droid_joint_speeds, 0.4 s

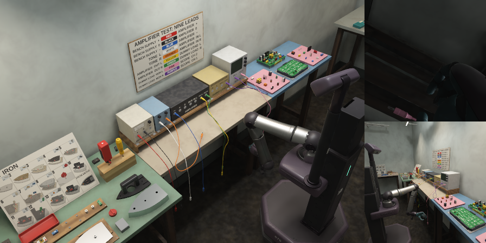R joints -18 88 -1 114 -134 94 114, 456 -75 458, 38 -90 -22, 92 39 0, 18, tips 17 24 106, 17 70 107, 7 44 74, -10 40 66, -21 39 59. Torso joints 416. Base. Camera -496 1310 2113, 60 -46 -65, -65 -76 -6

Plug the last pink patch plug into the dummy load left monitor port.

[-0.09, 0.27, -0.50, 0.02, -0.39, 0.08, 0.47, 0.81, 0.000, 0.000, 0.000, 0.000, 0.000, 0.000, 0.000, 0.000, 0.000, 0.000, 0.000, 0.000, 0.000, 0.000, 0.000, 0.001, 0.000, 0.000, 0.000]
